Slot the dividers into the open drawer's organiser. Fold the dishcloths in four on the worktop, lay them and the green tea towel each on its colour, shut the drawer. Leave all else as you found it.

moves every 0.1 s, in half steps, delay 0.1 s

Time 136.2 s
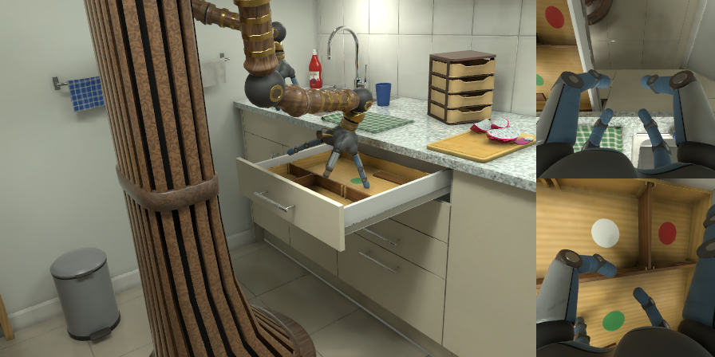C520 R544636641458590510523499597049t500466664i646500658m500534663r354500658e497544568 L509590732499600500403499523080t500550679i550500679m500450679r450500678e413481740

R501494496499496502500
R504492495500492500500
R508488493501488498500
R512484494500486497500
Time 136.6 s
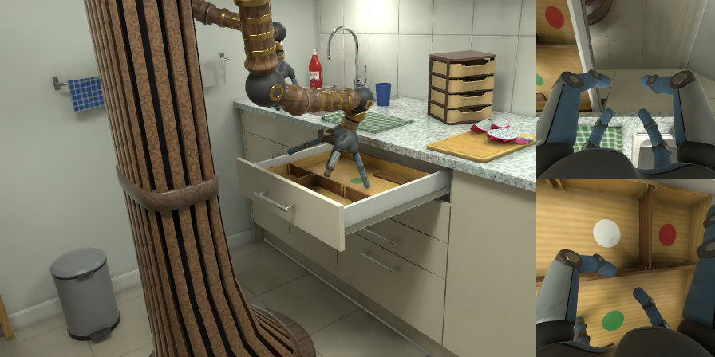C520 R544635641458590509520500598049t500466664i646500658m500534663r354500658e497544570 L509590732499600500403499523080t500550679i550500679m500450679r450500678e413481740

R513486492500482497500
R515490489500480497500
R518494489501480496500
R519498487499480494500
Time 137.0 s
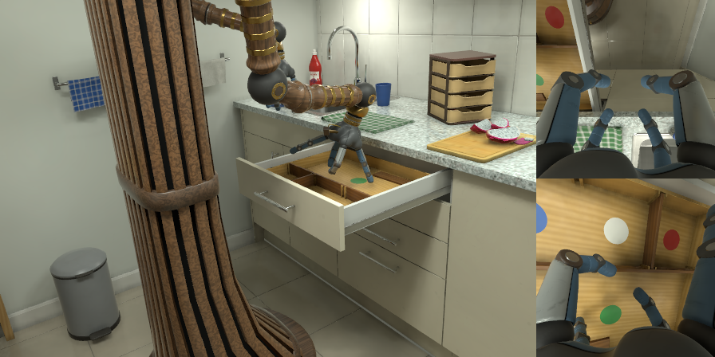C520 R548633639458591503507500600049t500466664i646500658m500534663r354500658e499543572 L509590732499600500403499523080t500550679i550500679m500450679r450500678e413481740

R518502486499478494500
R516504485500478493500
R517506483500480493500
R517506483502480494500
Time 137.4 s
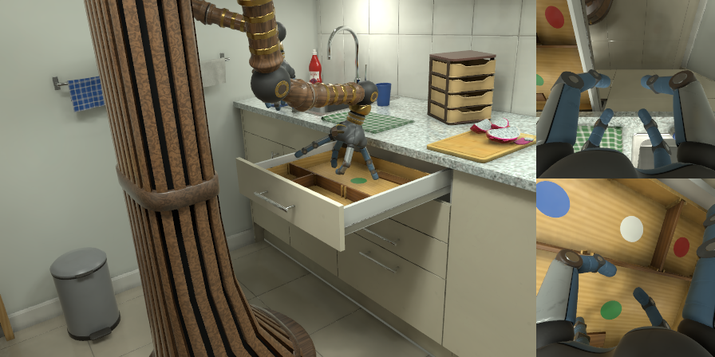C520 R552633637462593497491500600049t500466664i646500658m500534663r354500658e501543573 L509590732499600500403499523080t500550679i550500679m500450679r450500678e413481740

R517508483502480494500
R519510484500480493500
R521510485502480491500e503496510
R522510487503480492500e502498507
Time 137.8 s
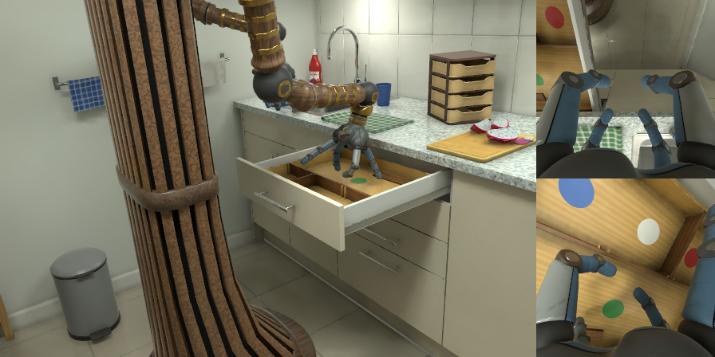C520 R557636633469595491473500596049t500466664i646500658m500534663r354500658e502543573 L509590732499600500403499523080t500550679i550500679m500450679r450500678e413481740

R522510487502482491500
R528514486504482488500
R529516487507482488500
R534518488507484488500
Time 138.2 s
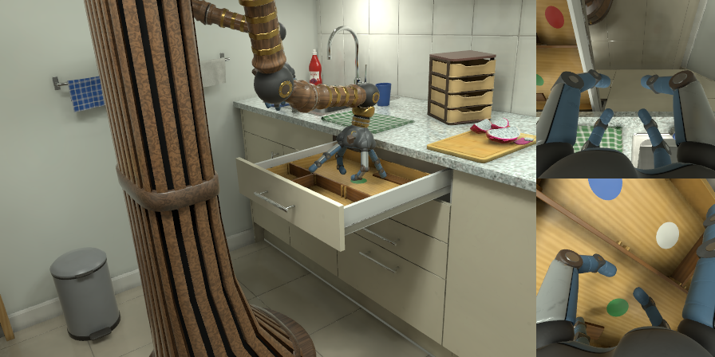C520 R563639630477597490459500591049t500466664i646500658m500534663r354500658e503543571 L509590732499600500403499523080t500550679i550500679m500450679r450500678e413481740

R536518494507484488500
R533520502505484489500
R530518507505488489500
R526514512504494491500
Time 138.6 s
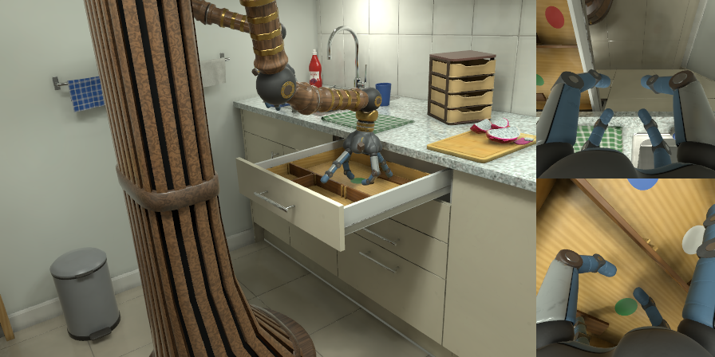C520 R571643630486599491449500586049t500466664i646500658m500534663r354500658e505543571 L509590732499600500403499523080t500550679i550500679m500450679r450500678e413481740

R522512511503498492500
R514508508504500495500
R509504504
R504500501501500498500
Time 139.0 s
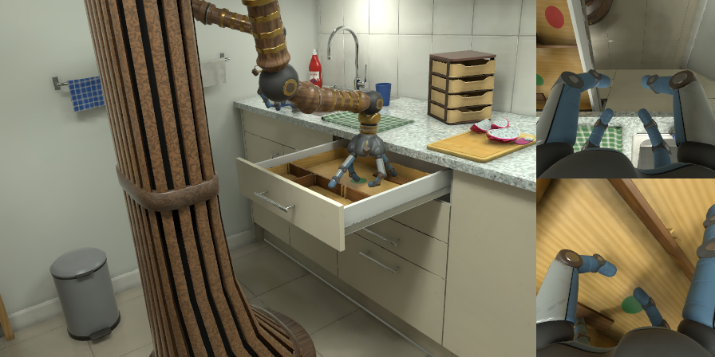C520 R575646633490599493447500585049t500466664i646500658m500534663r354500658e506542574 L509590732499600500403499523080t500550679i550500679m500450679r450500678e413481740

hold
hold
hold
R501498498
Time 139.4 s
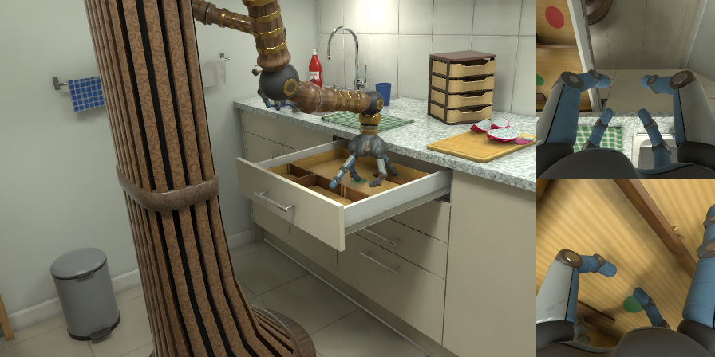C520 R576646633490599494447500585049t500466664i646500658m500534663r354500658e507542574 L509590732499600500403499523080t500550679i550500679m500450679r450500678e413481740

R503498500
R504498501
R506498502501500498500
R508500503
